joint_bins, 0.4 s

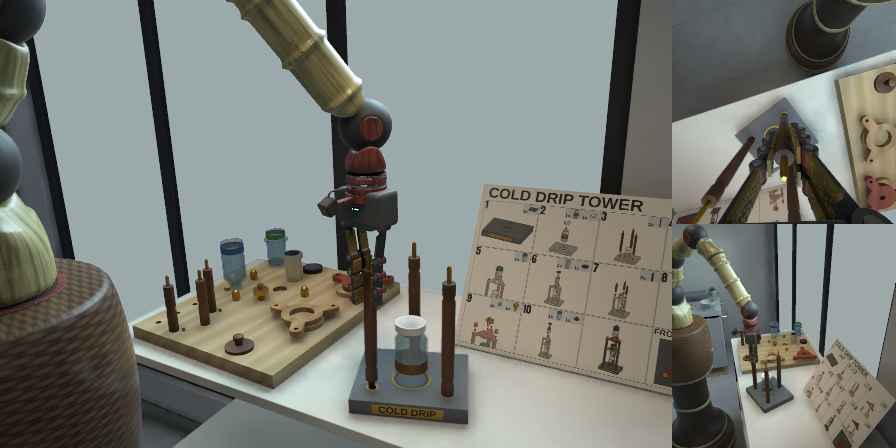R joints 32 19 31 92 0 38 -32, 509 -298 1012, 0 0 -100, 0 100 0, 20. Torso joints 342. Base. Camera -122 -916 1403, 64 71 -29, 73 -68 -4

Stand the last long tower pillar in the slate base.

128 132 130 126 128 123 128 18 128 128 128 128
